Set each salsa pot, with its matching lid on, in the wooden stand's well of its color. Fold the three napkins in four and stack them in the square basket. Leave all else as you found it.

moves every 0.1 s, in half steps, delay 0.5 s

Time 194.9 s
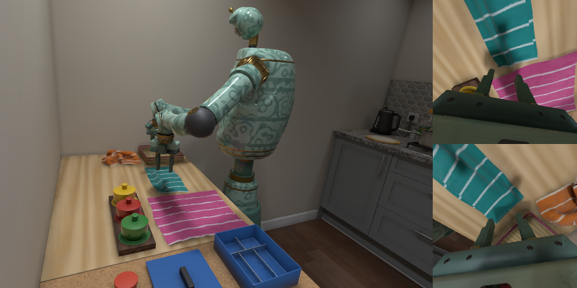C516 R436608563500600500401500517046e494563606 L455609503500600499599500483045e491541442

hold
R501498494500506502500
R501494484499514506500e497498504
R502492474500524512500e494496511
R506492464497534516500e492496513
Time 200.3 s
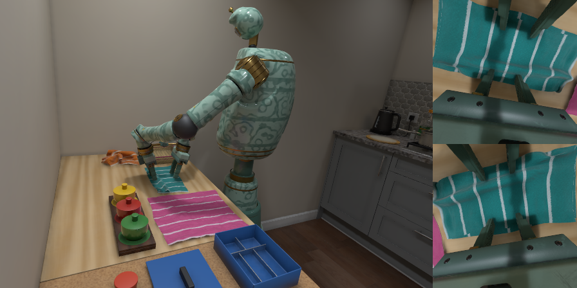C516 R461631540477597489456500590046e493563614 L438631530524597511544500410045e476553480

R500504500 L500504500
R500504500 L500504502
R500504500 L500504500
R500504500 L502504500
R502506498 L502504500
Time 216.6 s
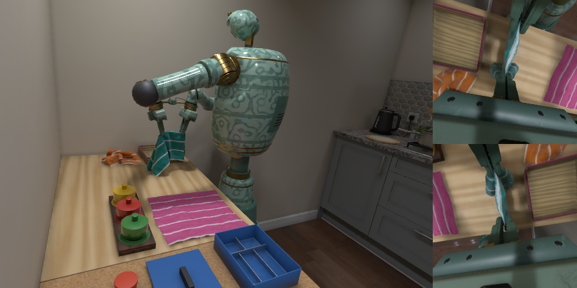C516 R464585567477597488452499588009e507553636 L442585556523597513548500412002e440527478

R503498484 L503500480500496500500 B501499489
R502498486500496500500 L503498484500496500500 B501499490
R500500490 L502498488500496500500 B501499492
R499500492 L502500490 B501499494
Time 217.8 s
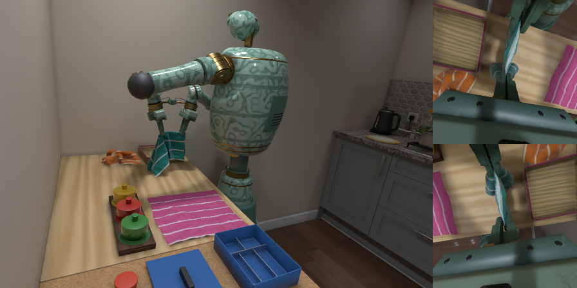C516 R464585568477597488452499588009e511552635 L442585556523596513548500412002e436521479

R494508513 L496508513
R492512523 L490512521
R489516527 L488516526
R487518528 L489518529
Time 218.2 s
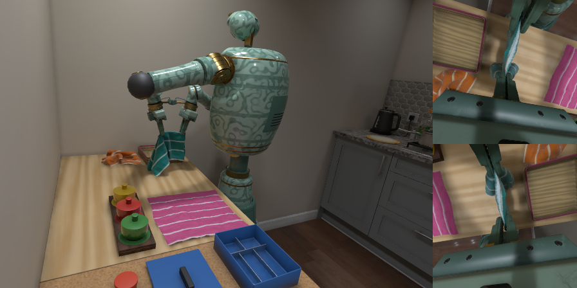C516 R464585567477597488452499588009e511552634 L442585556523596513548500412002e436521479

R487516528 L487516528
R489516529 L487516528
R489516529 L488518526
R487516528 L488518526
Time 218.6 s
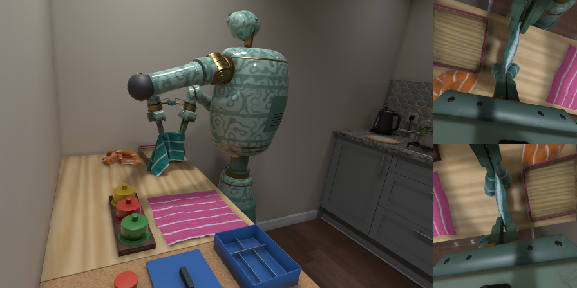C516 R463586570477597488452499588009e512552636 L440586559523596513548500412002e435523481

R487516528 L487516528
R487516528 L487514528502500502500
R487516528 L487514528
R487516528502500502500 L487516528504500503500
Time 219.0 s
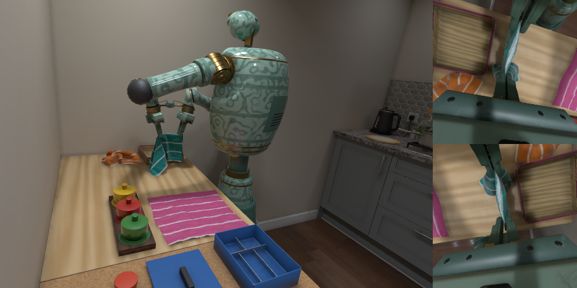C516 R460590576477597488452499588009e514554640 L437590565523596512548500412002e433527487

R485516528504502503500 L487516528
R485516530 L487514528504498503500
R487514530504500503500 L485514530504498503500
R487514528504500503500 L485514530504500503500
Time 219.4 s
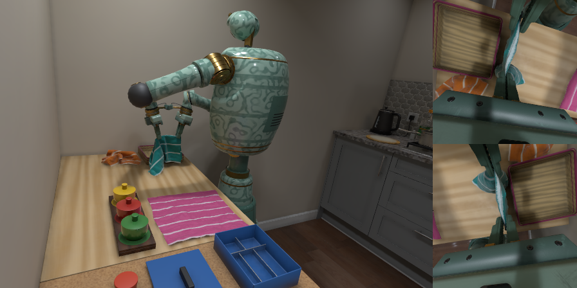C516 R457594582477597488452499588009e516554643 L434594571523597513548500412002e432531494

R485514530504500503500 L485514530504500503500
R485514530504500503500 L487514528504498503500
R487516528 L487516528504498503500
R487516528504500501500 L487516528504500503500
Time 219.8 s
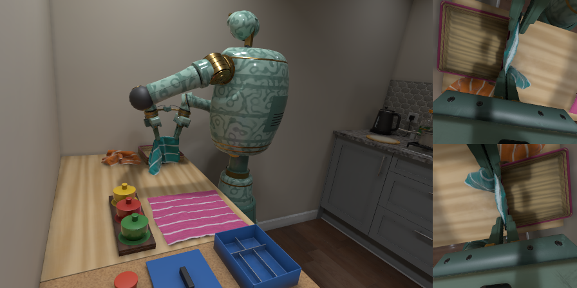C516 R454598589476597490453498588009e518554645 L431598578522597515548503412002e431535499

R487516528504500503500 L487516528504500503500
R487516528504502503500 L485516528506498503500
R487518528506502503500 L485518528506498503500
R486518526506500503500 L487518528506500503500
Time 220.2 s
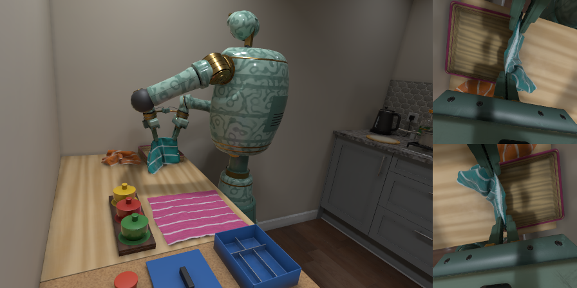C516 R451601595474596492453494588009e519554648 L428601584520596517548505413002e431538505

R485518528508500503500 L488518526508500503500
R487520528507500505500 L488520526507498505500
R488520526507502505500 L488520526507498505500
R489520527506502503500 L488520526507498505500
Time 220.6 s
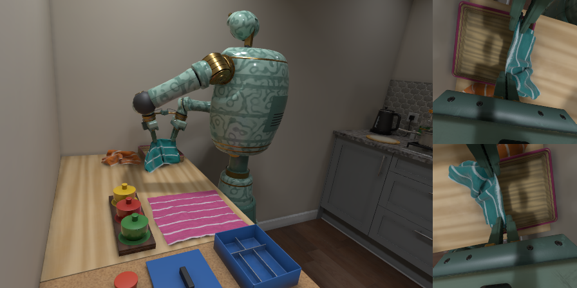C516 R448605602473596495453492588009e519554649 L425605590519596520549509413002e432541510

R488520526506500503500 L488520526508498503500
R488520526507500505500 L488520526508498503500
R488520524507502505500 L488520526507498505500
R488522524508502503500 L488522524505500505500
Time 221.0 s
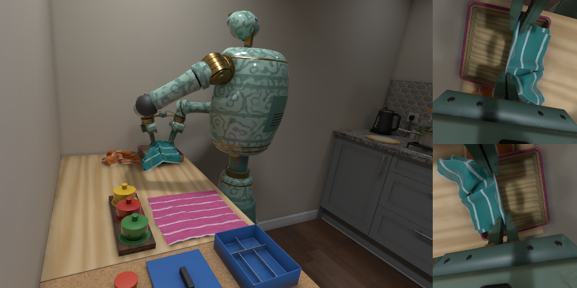C516 R444610608471596500454486588009e520554650 L422610596516596524549514414002e433544515

R488522524506500503500 L490522525506500503500
R488522524504500503500 L488524524506498503500
R490524523504500503500 L488524522506498503500
R490524521506500503500 L490524521506500503500
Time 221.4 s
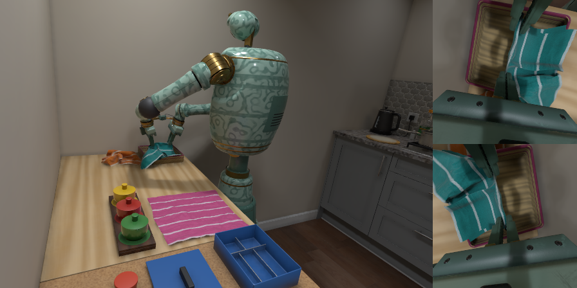C516 R441614613468595505455481587009e520554650 L419614602514595530549519415002e435547519

R491524519 L490526521504500503500
R491524519502500502500 L491526519502498502500
R493524517 L493522515
R496518512 L496516512
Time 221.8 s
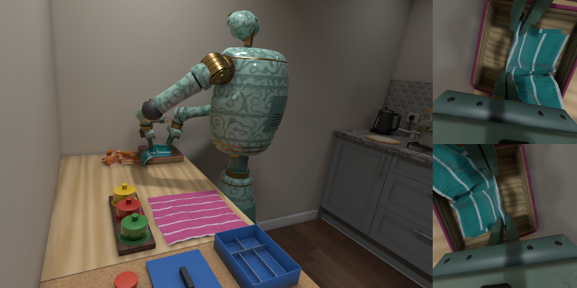C516 R439619619466594509456476587009e519554649 L416620608511594533549524416002e437549525

R497510506 L497510508
R500504502 L497504504
hold
hold
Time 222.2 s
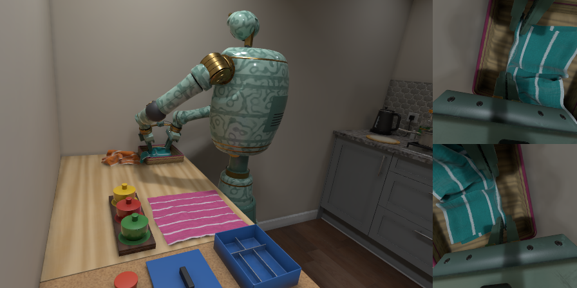C516 R436625623465593511457473586009e519554647 L414625612510593536549526417002e439551531

hold
R503488496 L503490494
R506476491498500498500 L506478491498500500500
R508466487496500497500 L509466485496502497500
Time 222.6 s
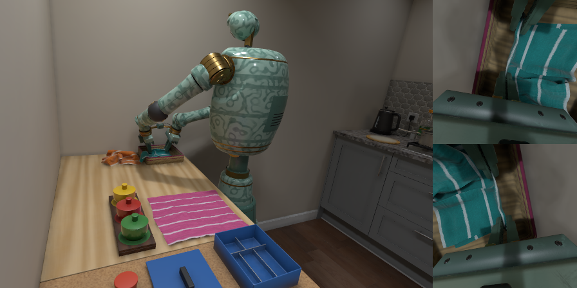C516 R436628625464593511457473586009e518555647 L413628614510593536549527417002e440552535

R509458483496500497500 L511456484496502497500
R511456482494500497500 L511454482494500497500
R511456482494498497500 L511456482495500495500
R509454483495498495500 L511454482495502495500
R509454483 L511452482494502497500
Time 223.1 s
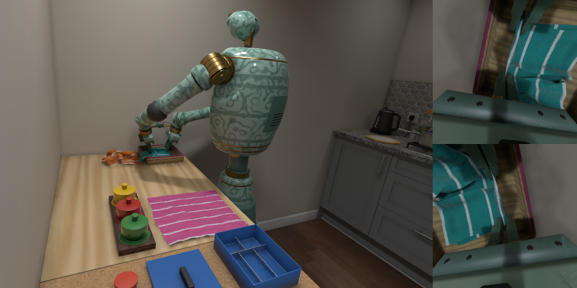C516 R436626624465593511457474586009e519554648 L413626613509593535549526417002e439552533

R511456482496500497500 L509454481
R511454482494500497500 L509454481496500497500
R511454484494500497500e492484513 L511454486495502495500
R509454485494498497500e490484511 L511454486495502495500
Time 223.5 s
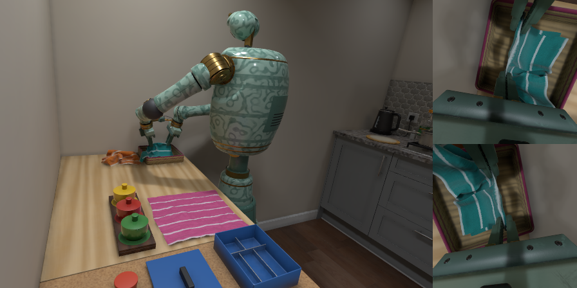C516 R438616620466594507456478587009e520554651 L416617609512594532549522416002e436548527

R509454485495498495500e493488507 L511454486494500497500
R509452483495500495500e491486507 L511452486494500497500
R511454484494500497500 L511452486494502497500
R510454488494498497500 L508454487494502497500
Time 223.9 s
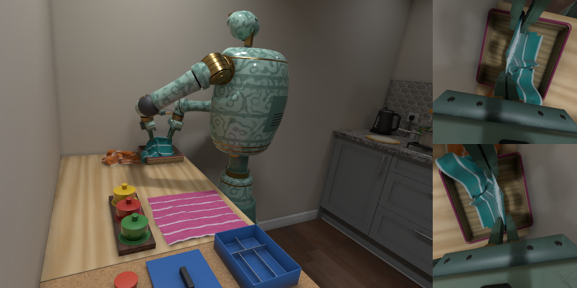C516 R440606617469595504455482587009e519552653 L418606605513595529549519415002e433544521

R510452489494498497500 L508454487494502497500
R508452487494500497500 L510452488495502495500
R508454487496500497500 L510452488495500495500
R510454488496498497500 L508452487494500497500
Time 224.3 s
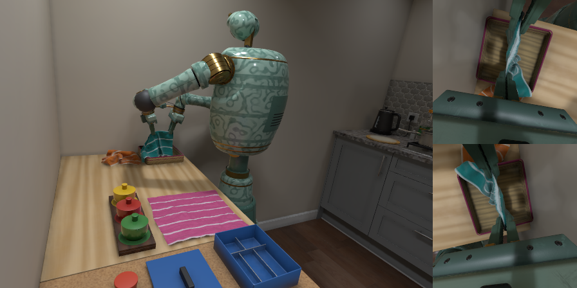C516 R442597614471596500454486588009e518549655 L420598603515595525549515414002e430539519

R510454488494498497500 L508454487494502497500
R508460489495500495500 L510460489494502497500
R506470491496500497500 L507470493
R505480495 L503478494498500498500
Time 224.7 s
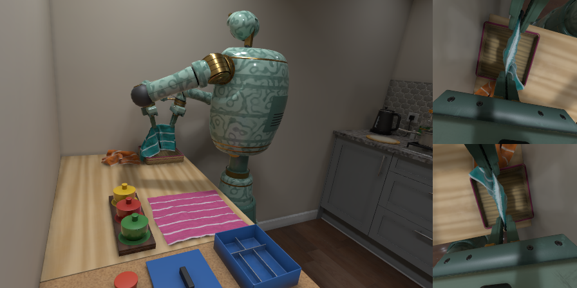C516 R444586611473596495453491588009e516545657 L422586599518596521549510413002e427533517

R503488496
L502496500498500500500
hold
L500500500
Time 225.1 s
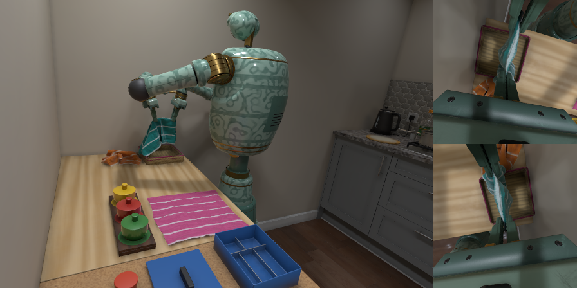C516 R446576608475597492453495588009e513541658 L424576597520596517548505413002e425528516

hold
hold
hold
hold
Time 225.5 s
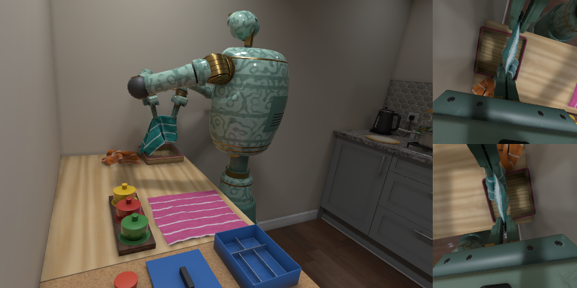C516 R447574607476597491453496588009e512539659 L424574596521596516548504413002e424526516

hold
hold
hold
hold
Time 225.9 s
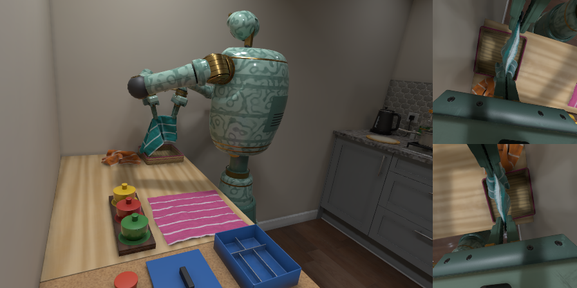C516 R447574607476597491452496588009e512539659 L424574596521596516548504413002e424526516

hold
hold
hold
hold
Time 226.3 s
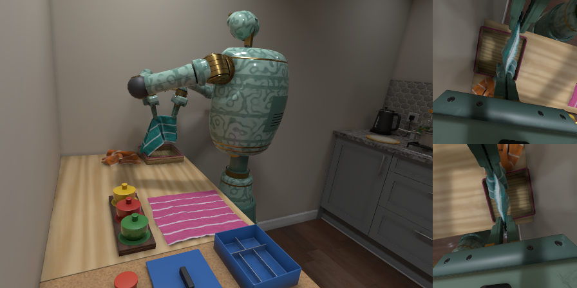C516 R447574607476597491452496588009e512539659 L424574596521597516548504413002e424526516

hold
hold
hold
hold
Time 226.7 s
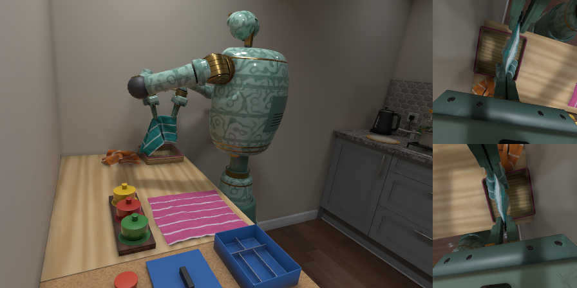C516 R447574607476597491452496588009e512539659 L424574596521597516548504413002e424526516

B499501505
B498502516
B497503528
B495505539
B493506549
B492507558
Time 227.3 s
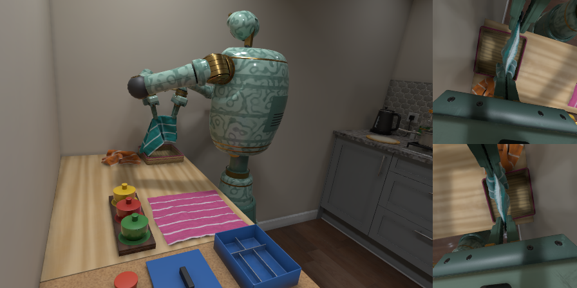C516 R447574607476597491452496588009e512539659 L424574596521597516548504413002e424526516

B491508565
B490508571
B490509576
B490509577
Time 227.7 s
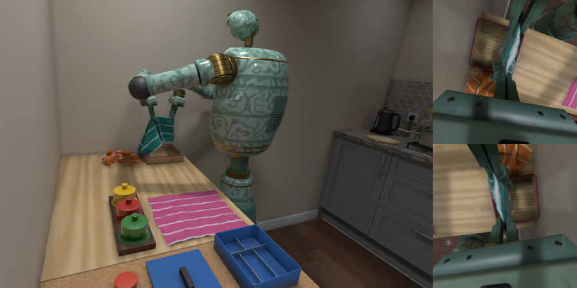C516 R444574600476597490447496585009e506539654 L423574588520597517554504416002e428526506

B490509576
B490509574
B490509571
L502498500 B491508565
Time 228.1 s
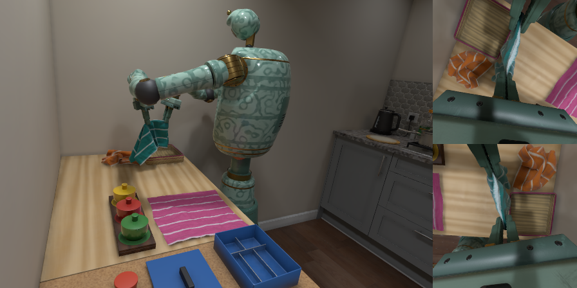C516 R441574574479597485431496572009e491539641 L422574557516596521570504429002e444526480

B492507558
B493506549
B495505539
B497503528
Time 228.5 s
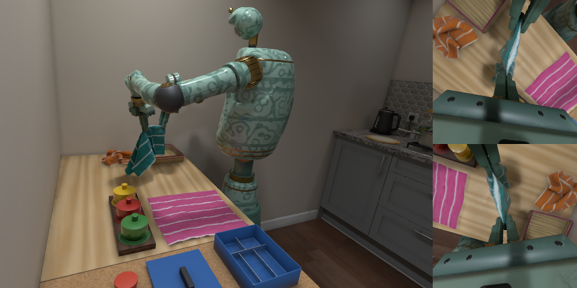C516 R443574544483597481416496554009e476539621 L429574524511596524585504447002e468526454

B498502516
hold
hold
hold
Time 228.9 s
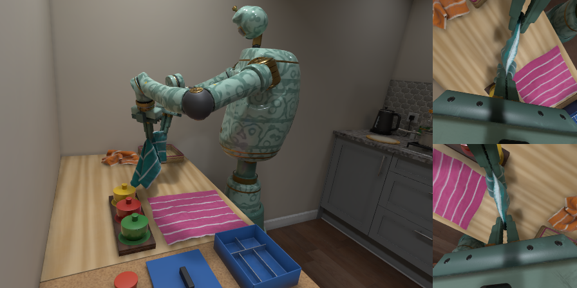C516 R450574523487597478408496538009e468539604 L440574500506596526593504463002e490526438

hold
hold
hold
hold
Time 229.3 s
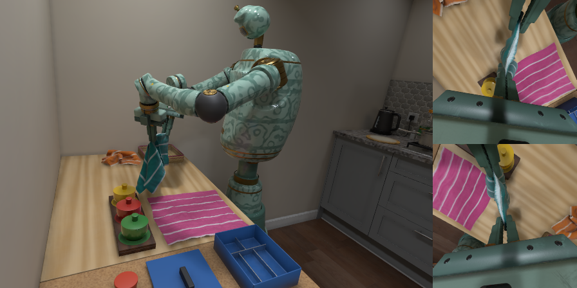C516 R453574516488597477406496533009e466539599 L444574493505596526595504468002e498526434

hold
hold
hold
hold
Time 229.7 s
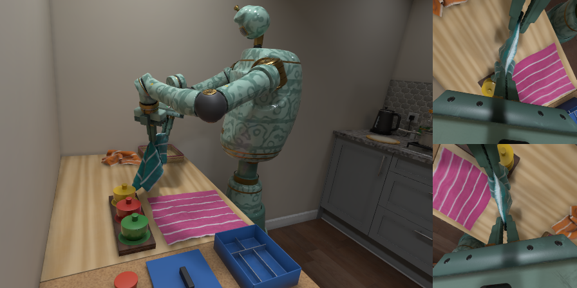C516 R453574516488597477406496533009e466539599 L444574493505597526595504468002e497526434

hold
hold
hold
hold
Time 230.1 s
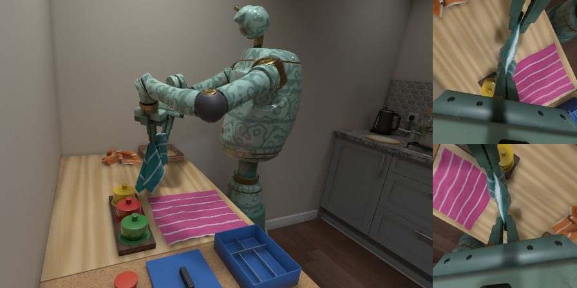C516 R453574516488597477406496533009e466539599 L444574493505597526595504468002e497526434

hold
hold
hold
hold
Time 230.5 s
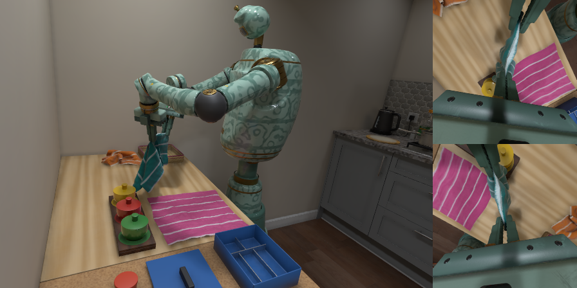C516 R453574516488597477406496533009e466539599 L444574493505597526595504468002e497526434

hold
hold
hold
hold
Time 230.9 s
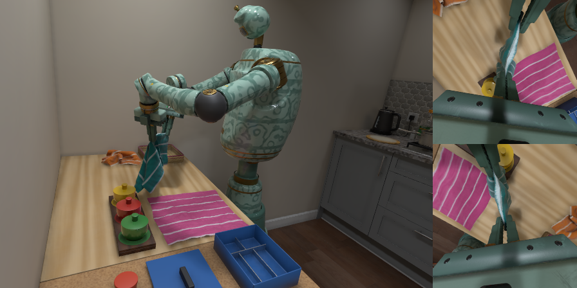C516 R453574516488597477406496533009e466539599 L444574493505597526595504468002e497526434

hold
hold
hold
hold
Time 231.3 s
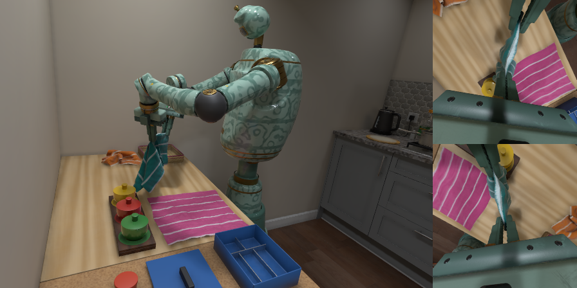C516 R453574516488597477406496533009e466539599 L444574493505597526595504468002e497526434

R493500507500496500500 L495500507500496500500
R484502513500492500500 L488502514500490500500
R475502518500490498500 L480504523500486498500
R470502523500488498500 L475504528500484498500
R467504525500486500500 L473504530500482500500
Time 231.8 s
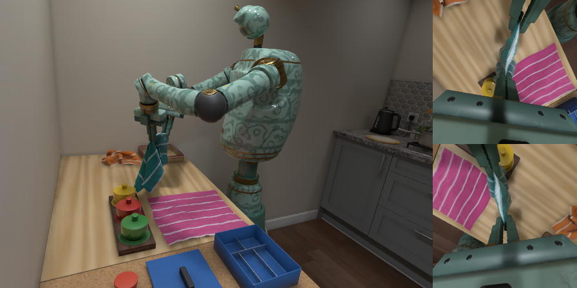C516 R453574516488597477406496533009e466539599 L444574493505597526595504468002e497526434

R467504525500484500500 L475504530500480500500
R468502523498484500500 L475504530498480498500
R467504525500486500500 L473504528498482498500
R467504527500486498500 L473504528500482500500
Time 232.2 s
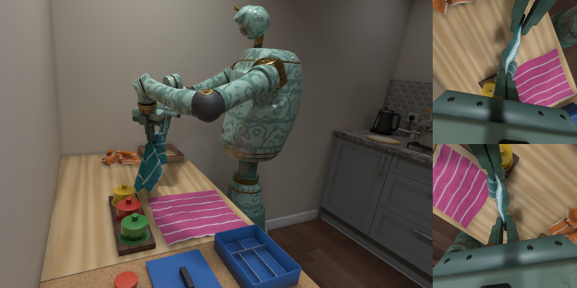C516 R448574519490597476404497527009e466539601 L440574496504596526597503475002e495526436

R467502525500486498500 L475504528500480500500
R466502523500486500500 L477506531500480500500
R467504525500486500500 L479510531500480498500
R467504525500486500500 L489516529500482498500
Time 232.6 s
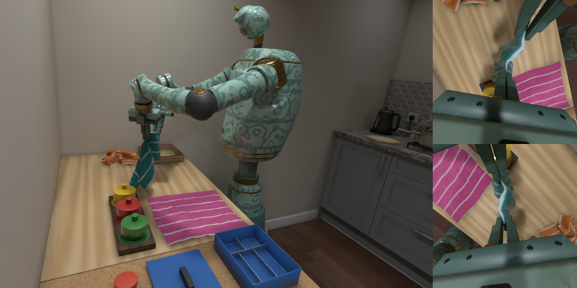C516 R442575524493597475401497517009e466539605 L435576502502597526599502488002e490527442

R467504525500486500500 L499522528500486500500
R471508526500484498500 L512526524500492502500
R477512527500482498500 L519528517500496500500
R491522527500486500500 L522528516500496500500
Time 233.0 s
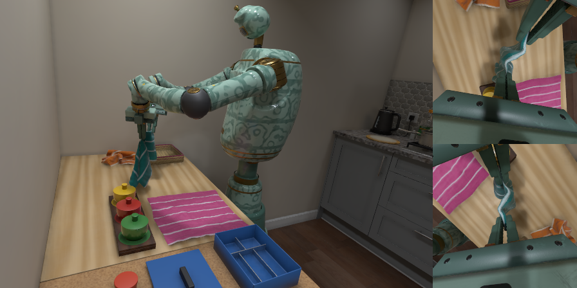C516 R434576530498597475400499504009e465539608 L429577509498597526600501504002e486527449

R504530527500492500500 L524528516500496500500
R514532523500496500500 L524526516500496500500
R521530518500496500500 L524526514500496500500
R523532518500496500500e519528519 L524528514500496500500
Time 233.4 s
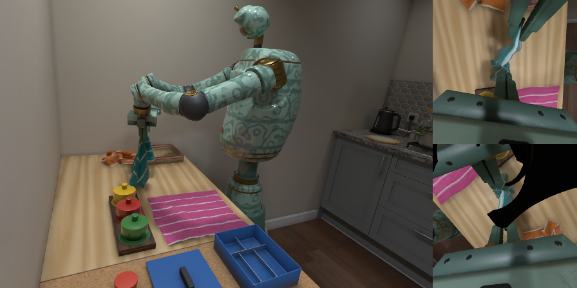C516 R427578536502597474400500492009e465538609 L429582515496597526599500513002e485530453

R521534518500496500500 L524528514500496500500
R521532518500496500500 L523528518500496500500
R523532518500494500500 L521526518500496500500
R523532518 L523526518
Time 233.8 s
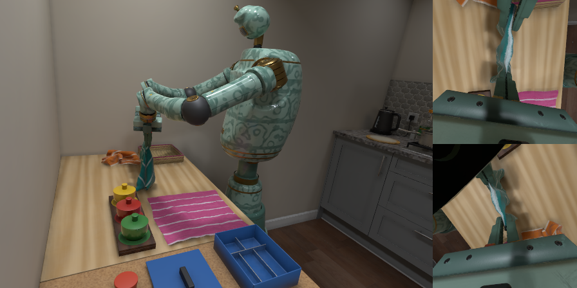C516 R427583540503597474401500487009e467541613 L433588518496597525599500516002e486533453

R523532518500496500500 L521526518
R521532518 L521528518
R523532518 L521528518
R523530520 L521528518
